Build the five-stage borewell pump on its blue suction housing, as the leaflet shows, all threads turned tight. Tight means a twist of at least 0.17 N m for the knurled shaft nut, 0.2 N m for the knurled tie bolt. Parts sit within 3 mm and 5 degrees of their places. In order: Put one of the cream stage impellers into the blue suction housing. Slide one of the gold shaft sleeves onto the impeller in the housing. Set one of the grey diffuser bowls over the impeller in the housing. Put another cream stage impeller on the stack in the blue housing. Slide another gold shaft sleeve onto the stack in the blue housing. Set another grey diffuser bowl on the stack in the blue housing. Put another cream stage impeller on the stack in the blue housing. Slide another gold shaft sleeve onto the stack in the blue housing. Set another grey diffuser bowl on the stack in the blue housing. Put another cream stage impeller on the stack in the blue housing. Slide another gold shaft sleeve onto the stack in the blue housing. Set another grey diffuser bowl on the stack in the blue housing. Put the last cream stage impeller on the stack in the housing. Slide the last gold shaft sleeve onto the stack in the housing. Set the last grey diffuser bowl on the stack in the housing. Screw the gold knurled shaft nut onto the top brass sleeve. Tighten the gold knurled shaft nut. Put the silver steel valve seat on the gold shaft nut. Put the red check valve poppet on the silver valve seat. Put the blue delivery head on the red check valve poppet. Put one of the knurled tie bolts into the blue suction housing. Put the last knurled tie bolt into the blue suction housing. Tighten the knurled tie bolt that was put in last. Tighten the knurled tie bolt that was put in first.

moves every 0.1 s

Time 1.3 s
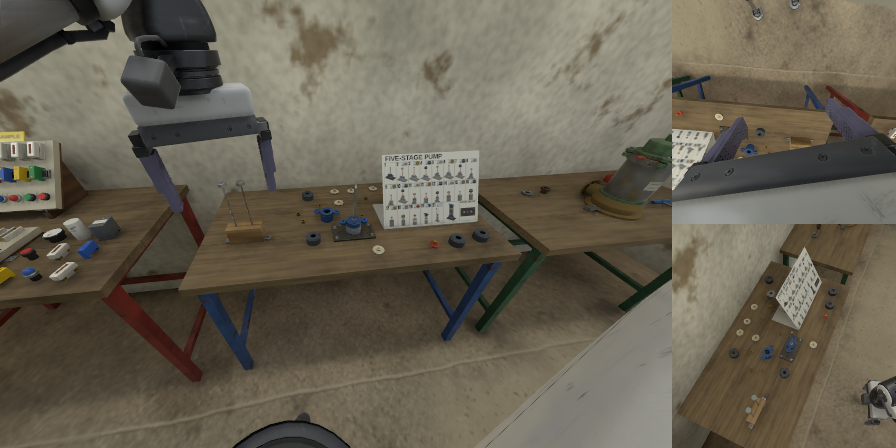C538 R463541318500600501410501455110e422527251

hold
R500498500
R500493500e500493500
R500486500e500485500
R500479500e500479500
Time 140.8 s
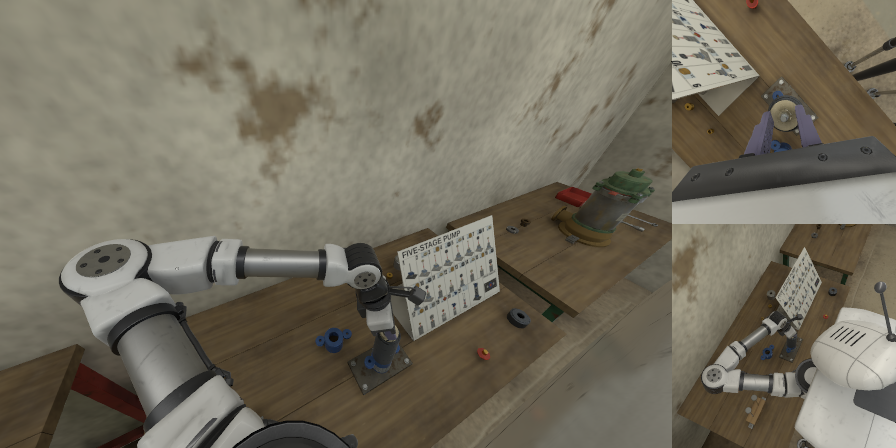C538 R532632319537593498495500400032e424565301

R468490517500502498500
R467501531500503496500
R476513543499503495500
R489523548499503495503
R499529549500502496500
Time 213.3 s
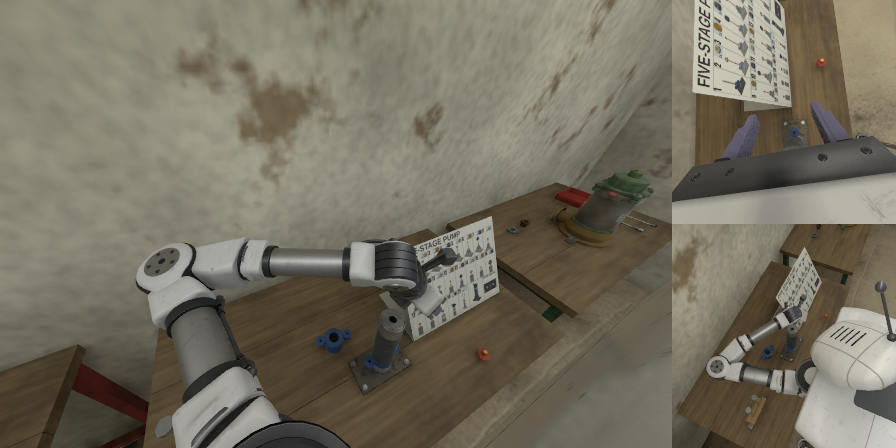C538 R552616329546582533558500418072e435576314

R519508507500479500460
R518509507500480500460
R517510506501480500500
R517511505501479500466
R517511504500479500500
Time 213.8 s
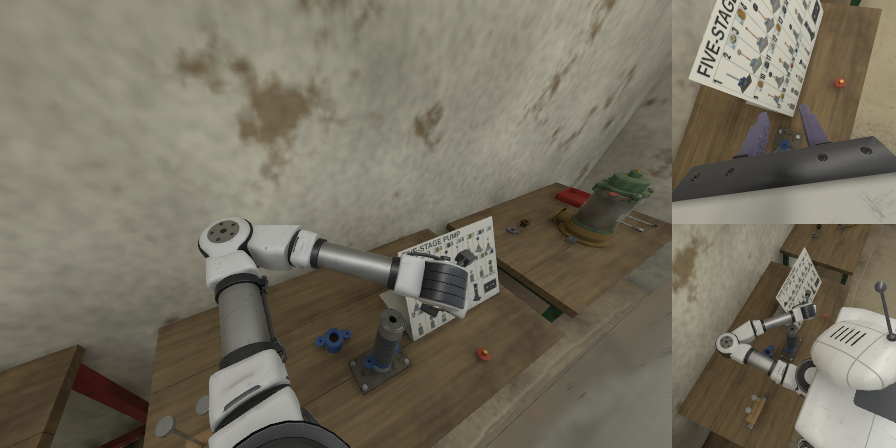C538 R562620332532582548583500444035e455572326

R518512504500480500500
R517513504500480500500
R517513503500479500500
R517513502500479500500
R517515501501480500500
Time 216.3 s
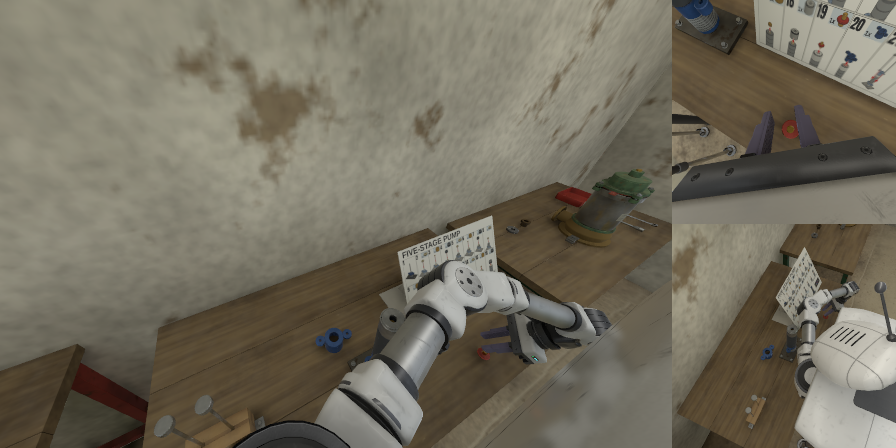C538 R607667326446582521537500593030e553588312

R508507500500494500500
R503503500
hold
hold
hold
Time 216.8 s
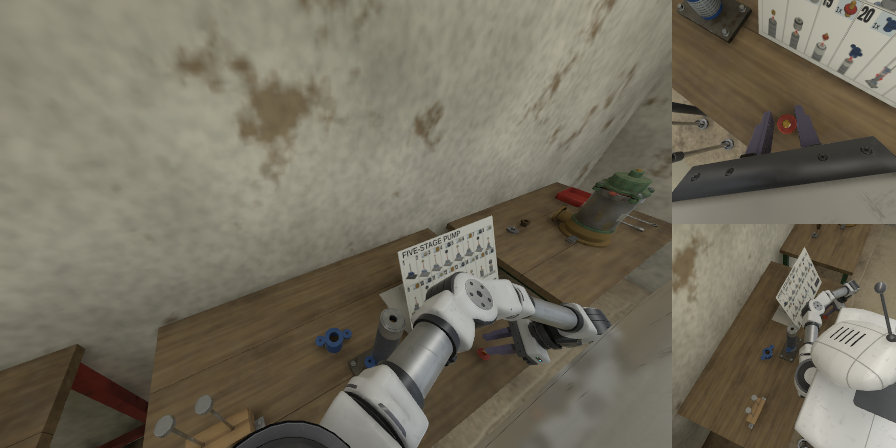C538 R609669326445582518532500595030e556591309

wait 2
R501510498
R502519496
R502523497
R501518500
R500511500
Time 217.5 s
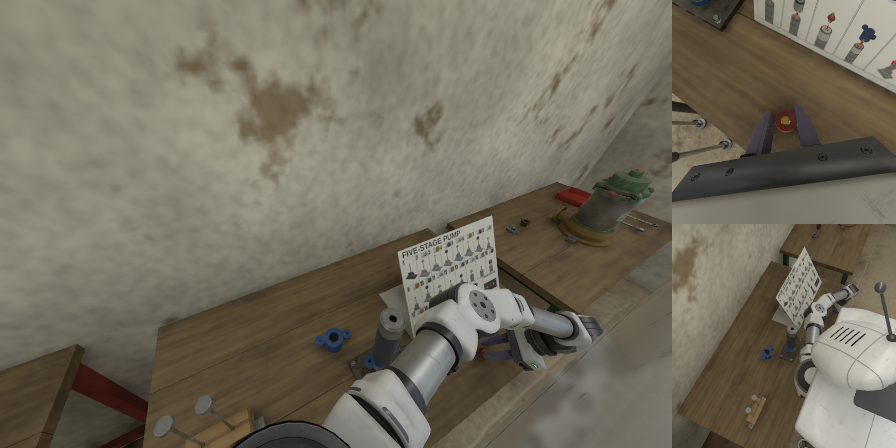C538 R609677325445582518532500595030e558596307

hold
hold
R500500500500500499470
hold
R500500500500500500500
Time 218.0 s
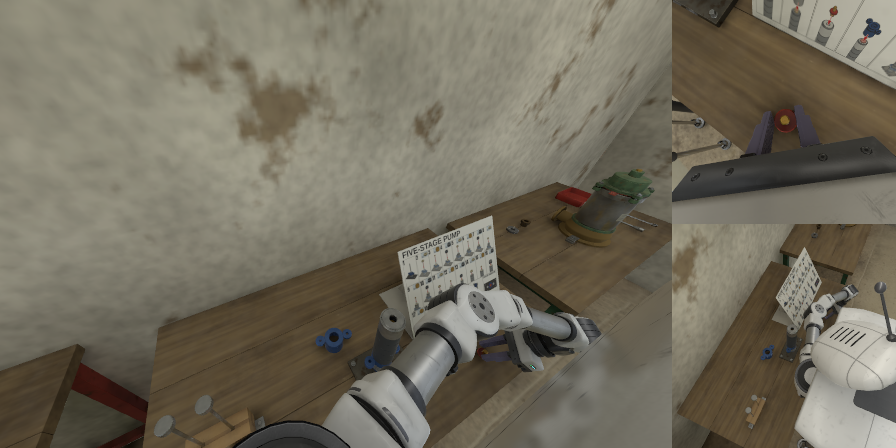C538 R610678325446582518532500595030e558596307

R500500500
hold
hold
hold
hold
R498488500500501500500
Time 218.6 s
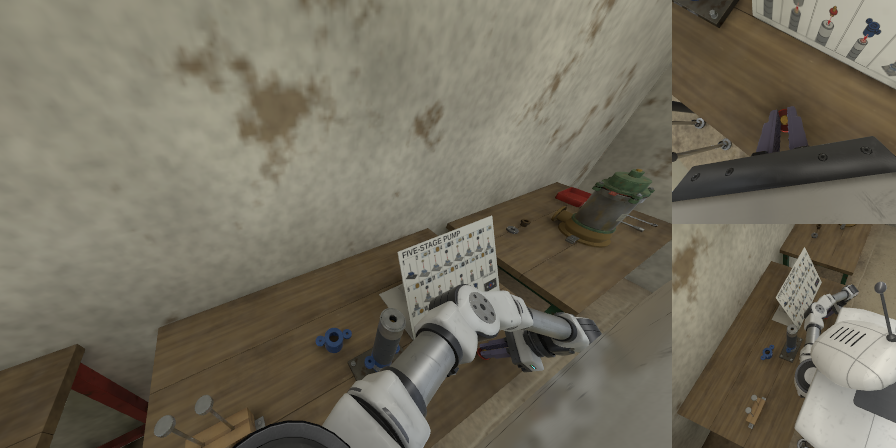C538 R609677325446582518532500595012e558596307

R495474501500502500500
R487461501500505500500
R478456500499509500500
R472454498499511500500
R469454497500510500500e472443519
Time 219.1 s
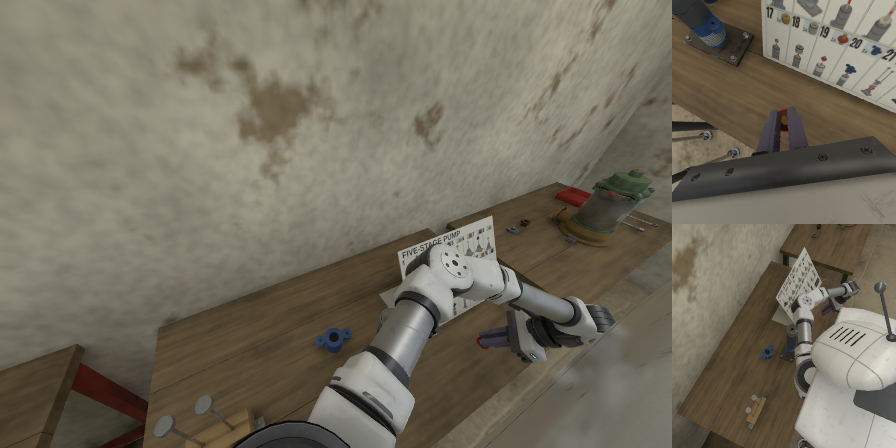C538 R600657324449582525544500590012e547581318

R467456495500510501500e474437511
R466456494500510501500e472443508
R465459492499510501500
R464459492499510501500
R463461492499510501500
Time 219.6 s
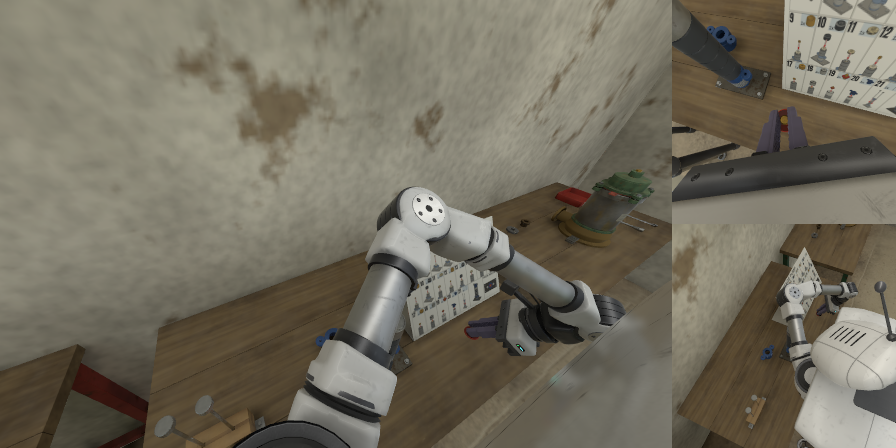C538 R585638321454582534558500581012e531555323

R462461492500511501500e458472507
R461462493500511501500e456473505
R460464494499511500500
R459466493499511501500e452477501
R458468493500512501500e448488503
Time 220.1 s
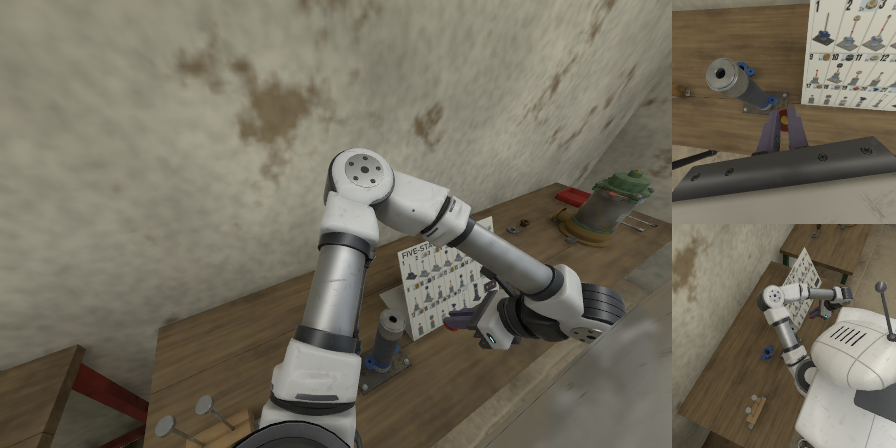C538 R562618317462582543575500566012e508541324

R456471495500512501500e445489500
R453474497500512500500e440492498
R451483499499513500500e437497495
R452492501499513500500e437502492
R462501503500510501500e450504493
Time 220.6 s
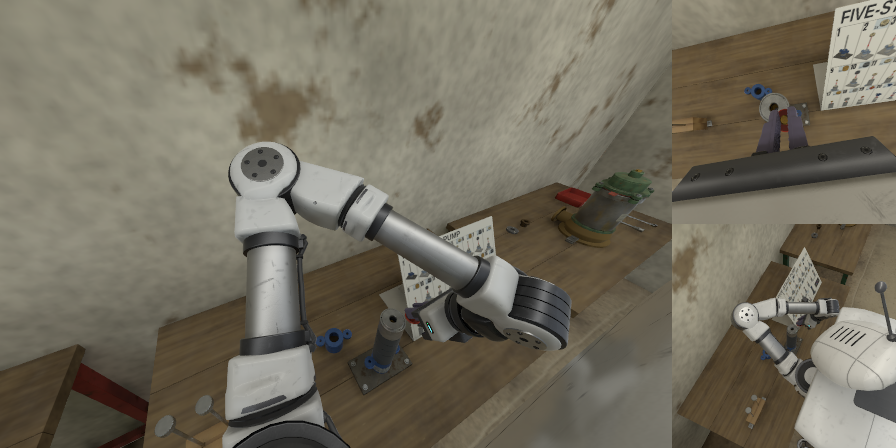C538 R539609316473582550588500548012e477538323

R475506503500506501500
R488506502
R496503501500501500500
hold
hold
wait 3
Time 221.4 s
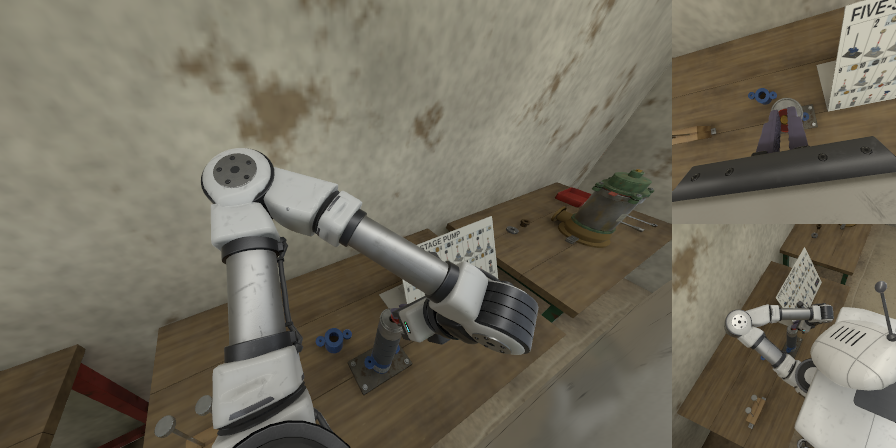C538 R534611317475582551590500544012e468540321

R497504506
R494509510
R495512509
R498512503
R500511500
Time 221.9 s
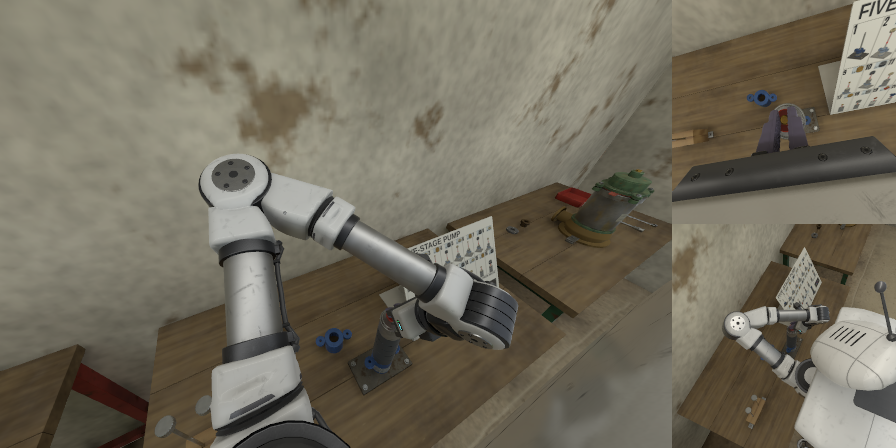C538 R532616320474582551589500545012e466542322

R500510499
R500506500
R500503500
hold
hold
hold
R500500500
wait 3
R500500500500500500514
hold
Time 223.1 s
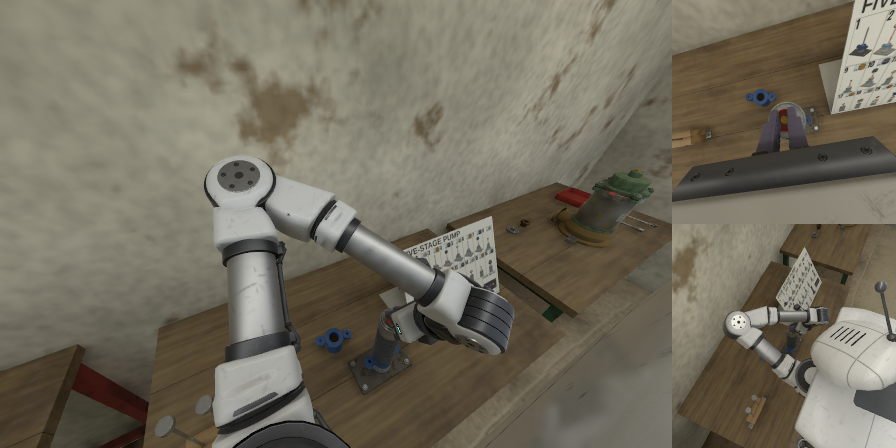C538 R532618320475582551590500545012e467543322

hold
hold
hold
hold
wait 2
R500492501500502500500
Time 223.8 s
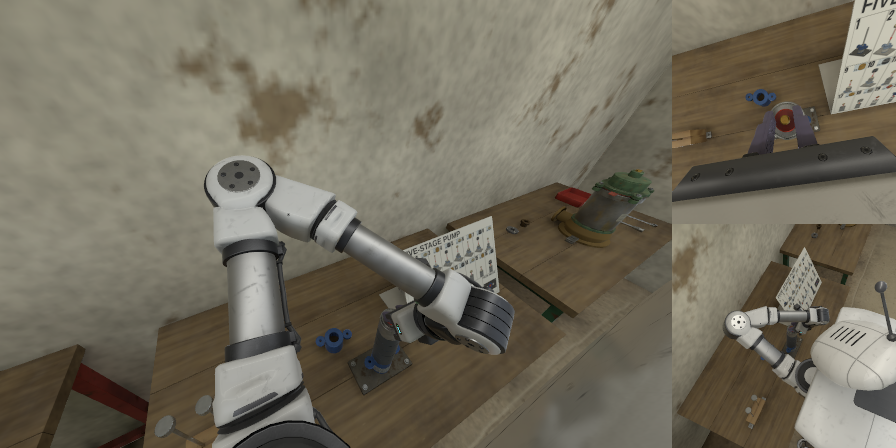C538 R532618320475582551590500544026e467543322

R500485504499504500500
R498485513498510499500
R496490523497515499500
R494497528496518499500
R494501527496519499500
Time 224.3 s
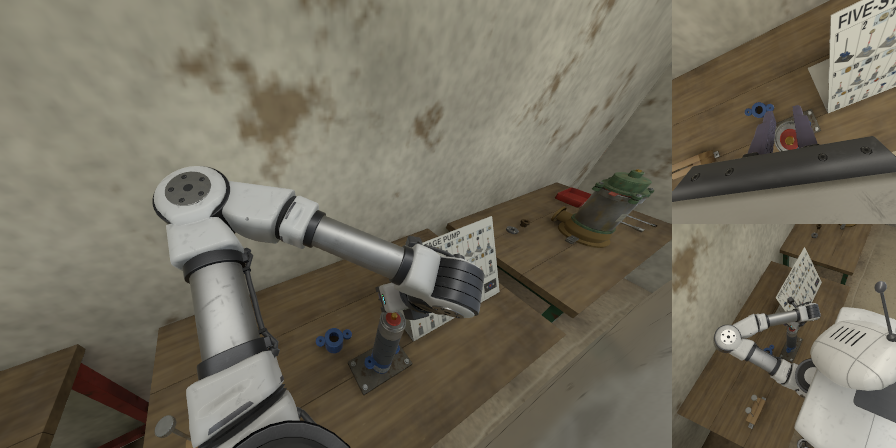C538 R531613329487585552597500523026e453545317

R494505524496519499500
R494507522496519499500
R493509519496519500500
R493511517496519500500
R493513514496519500500
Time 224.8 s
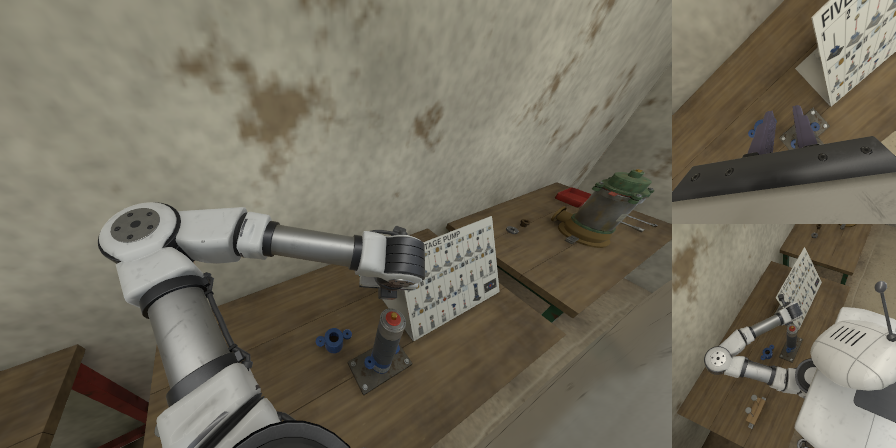C538 R527617339504588547600500490026e436555310

R493514513495519500540
R492515510495519501540
R492516508496519501540
R491517506496519502540
R491517505496519502540
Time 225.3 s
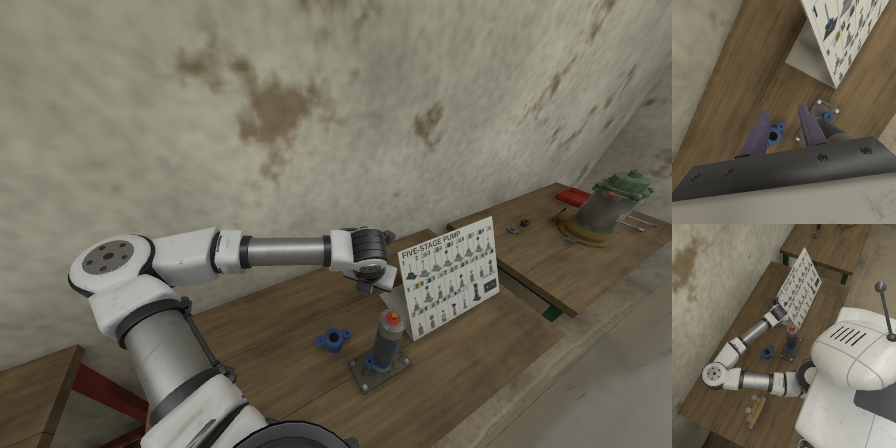C538 R523625344516592536591500458047e426564303

R490518503496519502535
R490519501496519502500
R489520499496519502500
R489520498497519502500
R488520496497519503500
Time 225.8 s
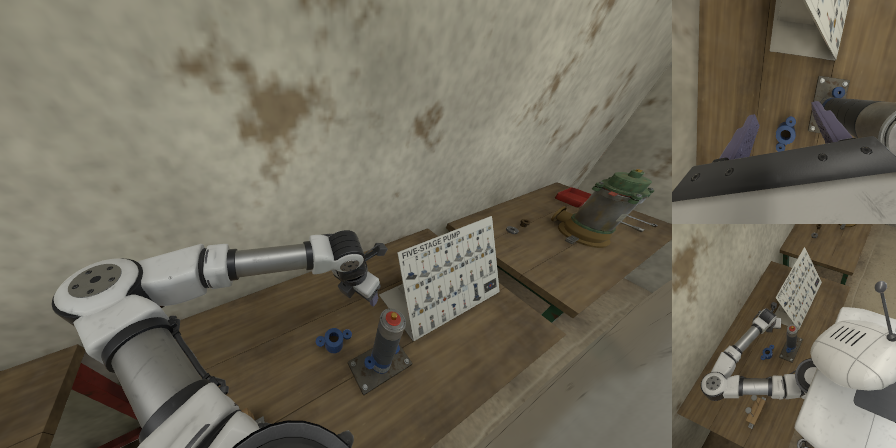C538 R518635344523594524572500430075e420571298

R488521494497519503500
R488521493497519504500
R487522492498519504500
R487523491498519503500
R487523491498518503500
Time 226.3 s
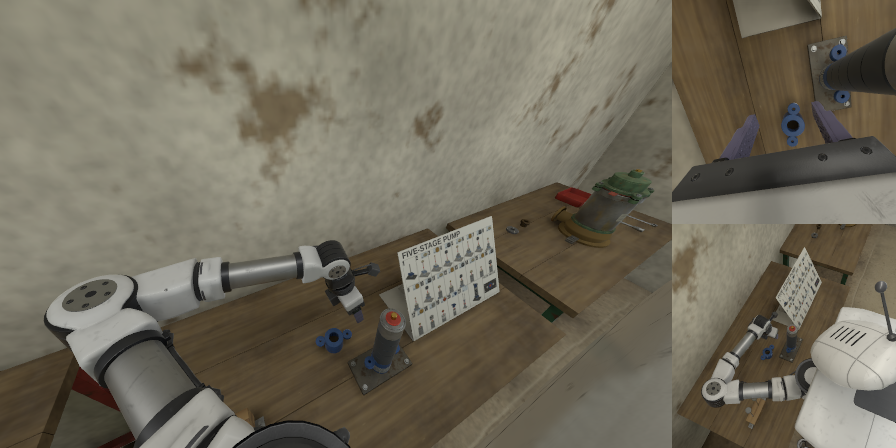C538 R511646340523597512545500411075e417576294

R486524491498518503500
R486524490499519504500
R487525490499519503500
R487525490499519503500
R486526491499519503500
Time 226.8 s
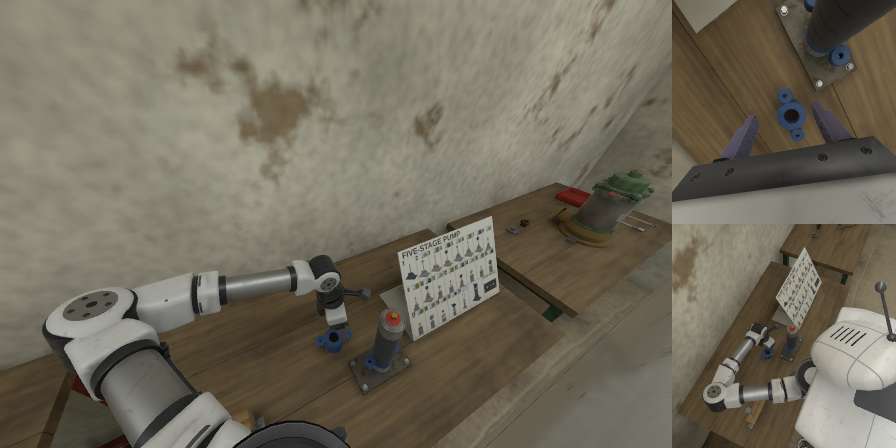C538 R504659335520598502513500401075e416580291

R487525492500518503500
R490521494500514502500
R493515496500510501500e499507498
R497508498500505501500e499505499
hold
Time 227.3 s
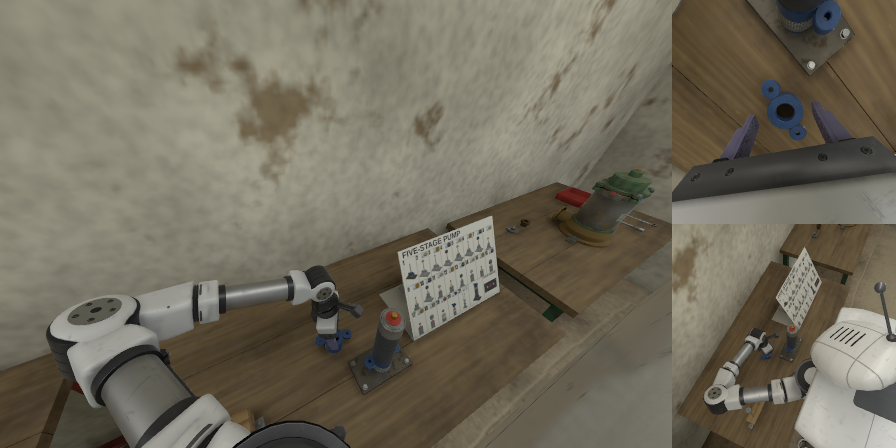C538 R501667333518598499494500400075e415583290

hold
R500500500500500500500
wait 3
R500507500
R500515500
R500520500
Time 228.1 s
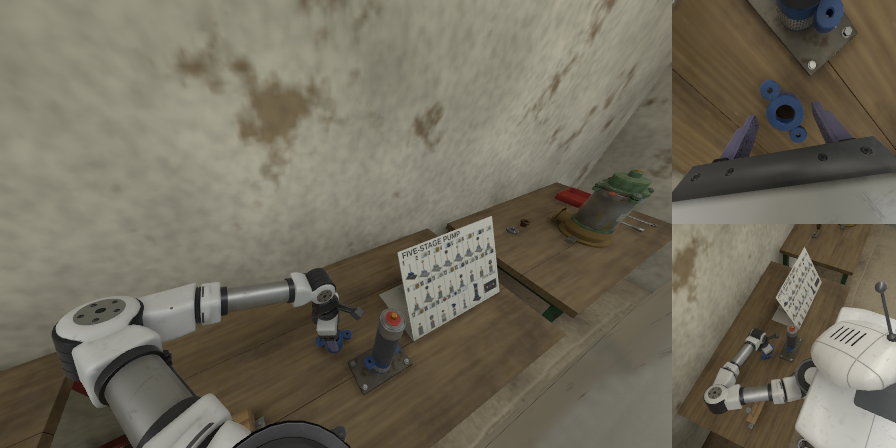C538 R501670333517598499494500400075e415585291

R500521500
R500519500
R500515500
R500508500
hold
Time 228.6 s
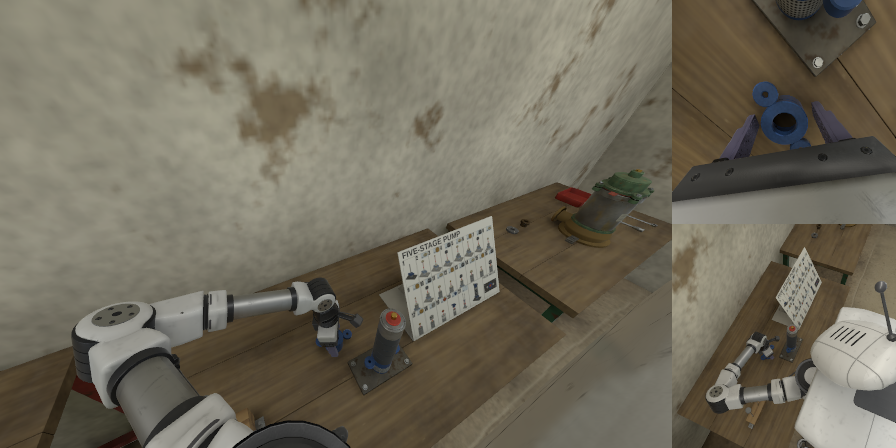C538 R501678333518598499494500400075e416590292

hold
R500500500500500500460
R500500500500500500460
R500500500500500500460
R500500500500500500460
R500500500500500500460
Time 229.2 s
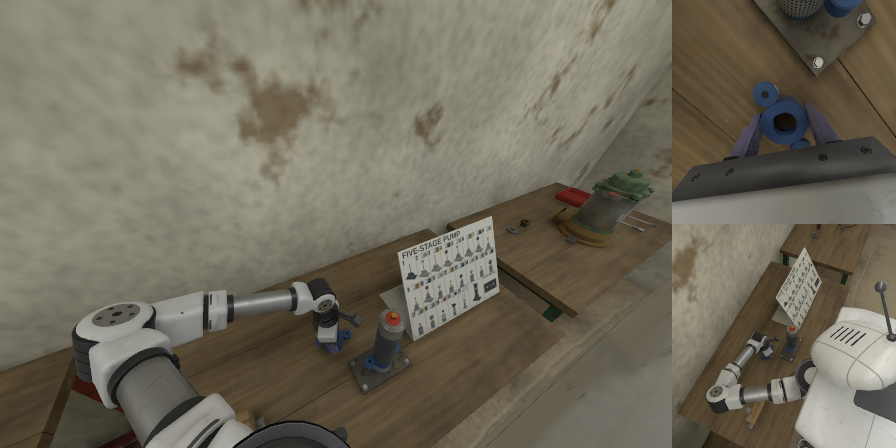C538 R501678333518598499494500400057e416590292

R500500500500500500490
R500500500500500500490
R500500500500500500490
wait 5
R500486499
R500470497
R500453494500498500500
R501444490500496500500
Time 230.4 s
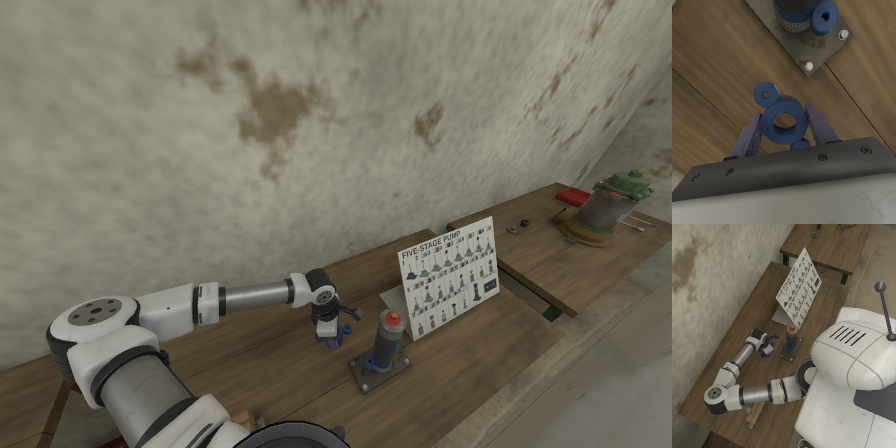C538 R501665331517598499496500400057e415583290

R502440490500496500500
R503440491500496500500e497470489
R505441493500495500500e499472491
R507441494500494500500
R512442494500494500500
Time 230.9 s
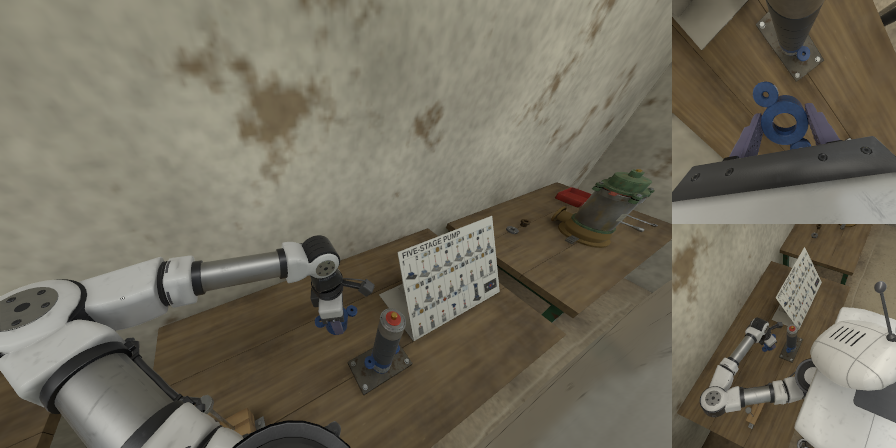C538 R503634327517599501505500400057e413567285

R517444493500495500500
R523447490500495500500
R529451487500495500500
R536458484500495500500
R541467484500495499500e525482527
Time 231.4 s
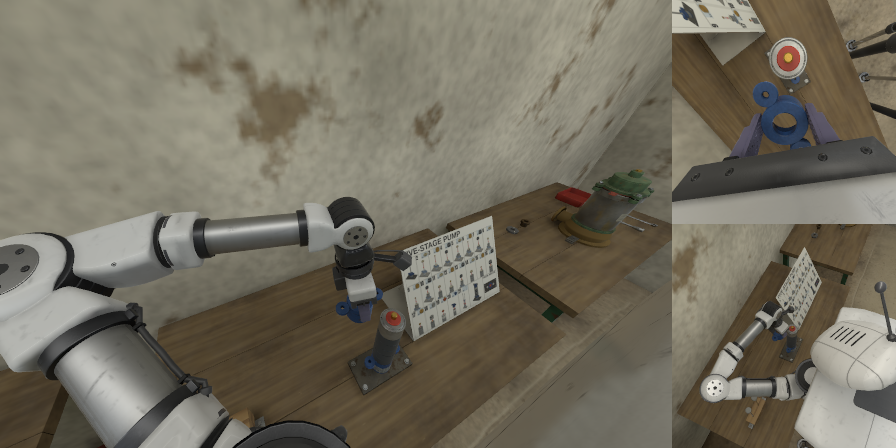C538 R517610321517599503514501401057e420552289

R537480487500496499500e523497531
R528492492500497500500e519500526
R516498496
hold
R500499500500500499500
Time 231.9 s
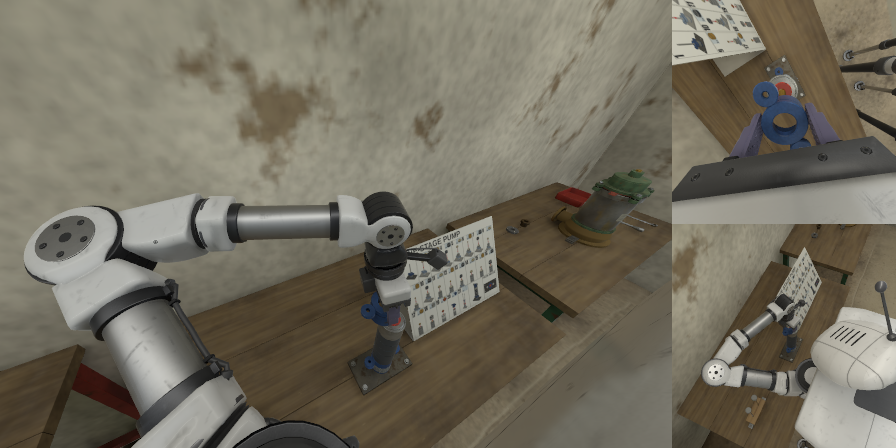C538 R527607317517599503517500402057e429550299

R499499500
hold
hold
hold
R510500502
R519501504e518504521
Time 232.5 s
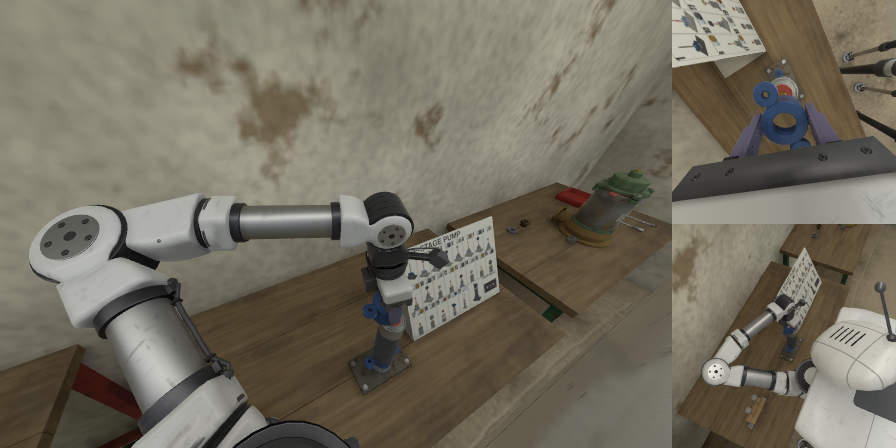C538 R529607318517598503517500402057e429550300

R521504504e518512525
R515507503e514515520
R507510501e507509510
R502511500
R500511499
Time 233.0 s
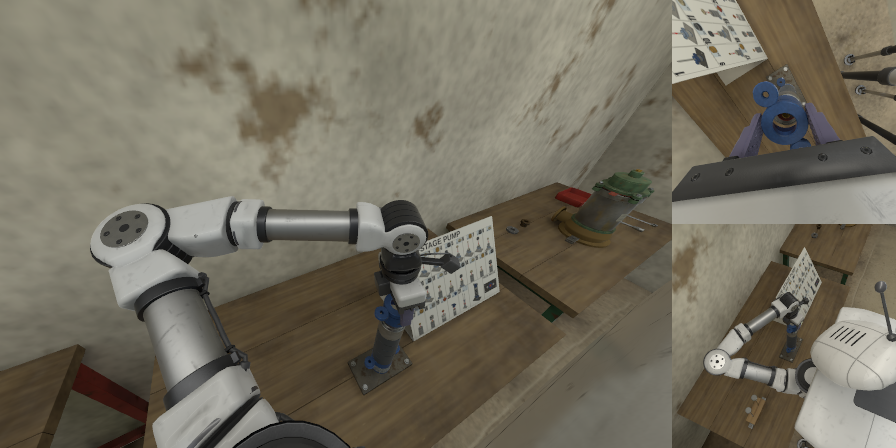C538 R535611319517598503517500402057e435555308

R499510500
R500509500
R500507500
R500503500
R500501500
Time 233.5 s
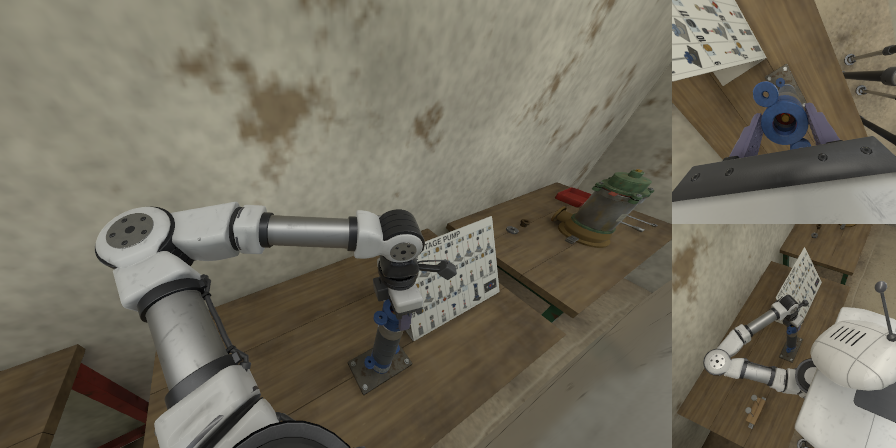C538 R535616319517598503517500402057e435556309

hold
hold
hold
R500501500500500501515
hold
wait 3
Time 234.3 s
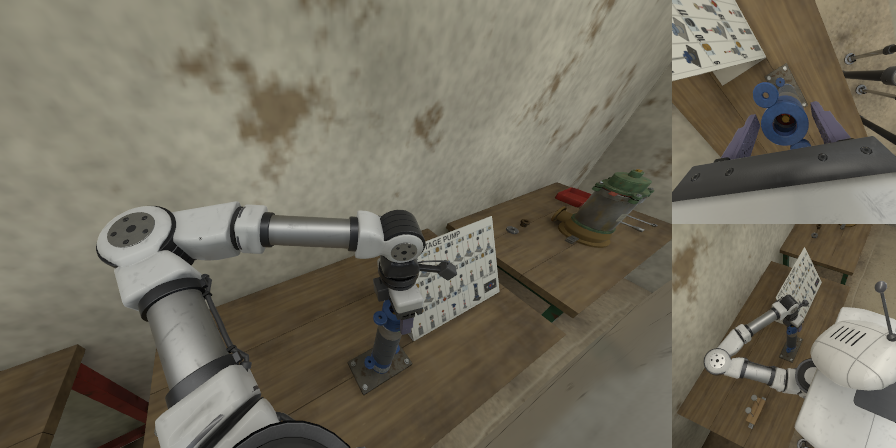C538 R535616319517599503517500402072e435556309

hold
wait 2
R494488499
R486476498500501499500
R471473494500504498500
R457478490500508498500
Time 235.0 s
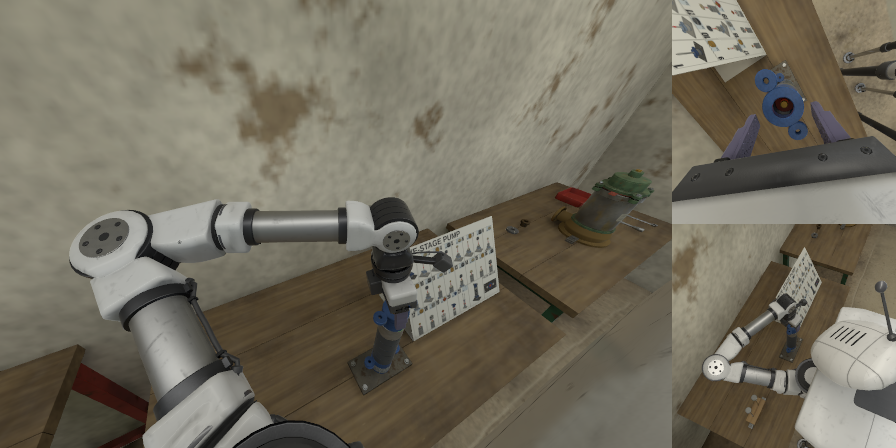C538 R529609318518598503515500401072e429556303

R448485487500509498500
R446489486500509498500
R446493484500508498500
R446495483499508498471
R446497481499508498500
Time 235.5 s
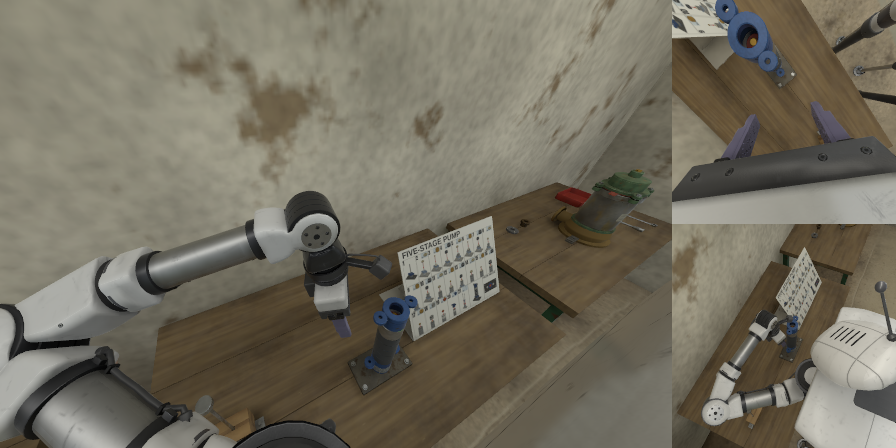C538 R505603311522598501502501400072e409570276

R446499479499508498500
R447501477500507498500e485526429
R447502476499507498500e491512422
R449504474499507498500e499500418
R450506473499507498500e507492417
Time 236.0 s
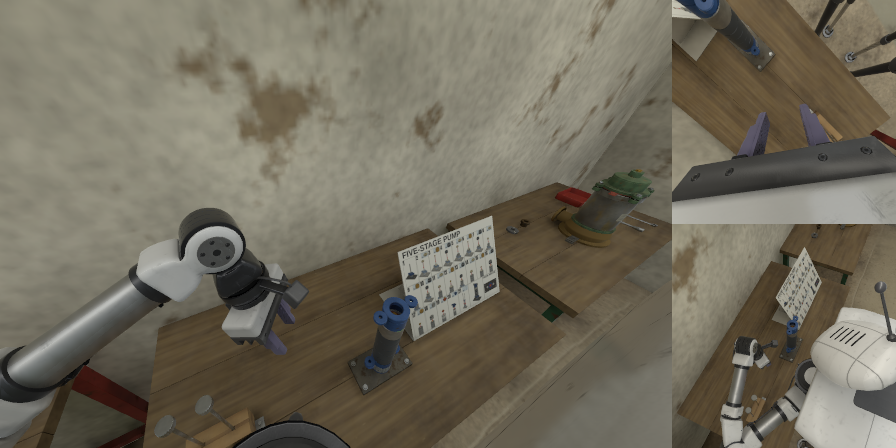C538 R478603300526597497489500401043e403580239

R451509471499506498500e515488418
R452512470499506498500e522484423
R454516471499505498500e526484431
R458519473500504499500e527488444
R468519478500503499500e522493461
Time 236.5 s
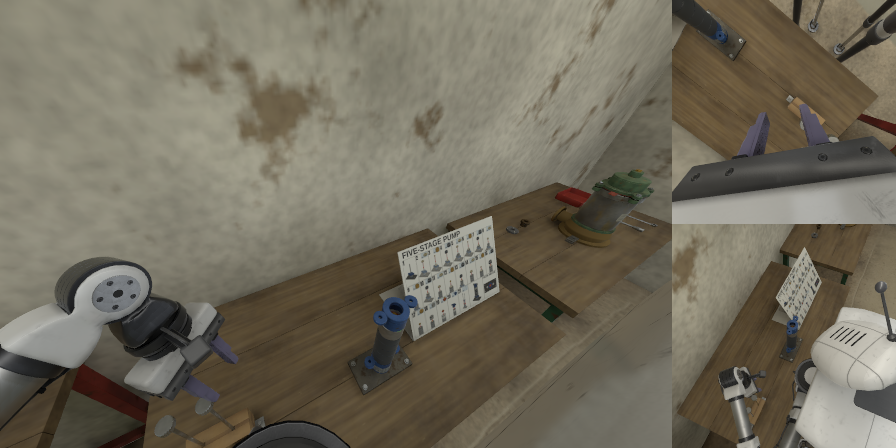C538 R452610284530595494479500402043e414575202

R478516485e516491476
R489509493499501500500e507493489
Re502495498
hold
R500500500
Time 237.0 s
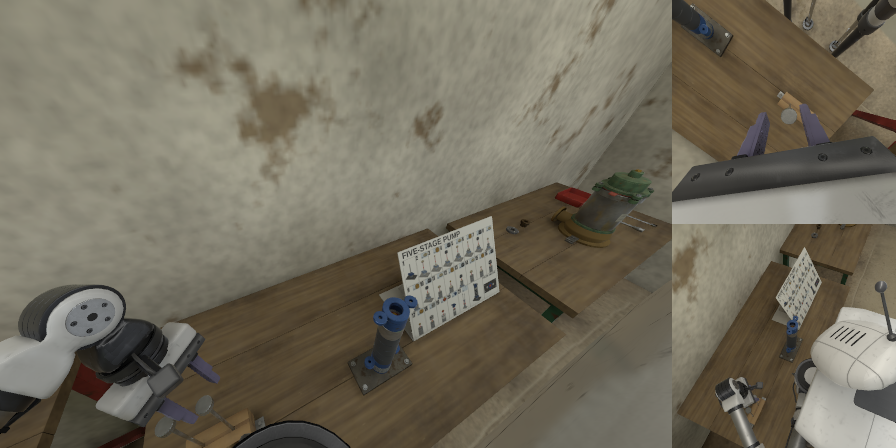C538 R446615280530595493477500403043e418572195

R500500500
hold
hold
R498509499
R497518497
R497521497
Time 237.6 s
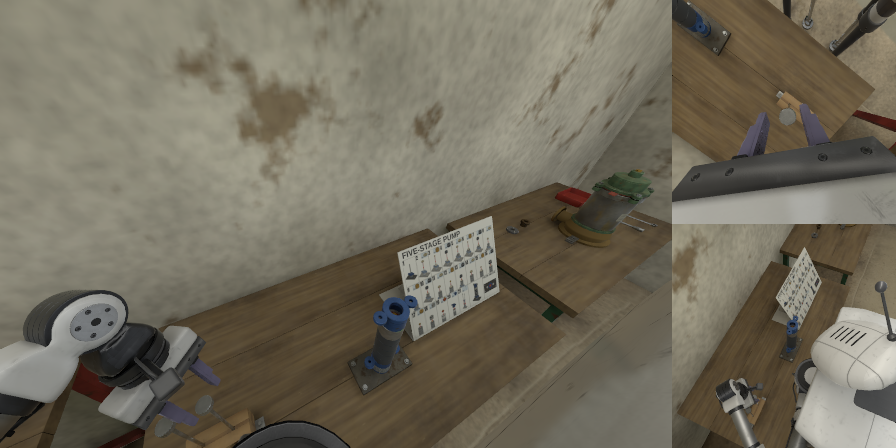C538 R445618279530595493477500403043e418574194

R499518499
R500510500
R500504500
hold
R500500500500500500460
R500500500500500500460
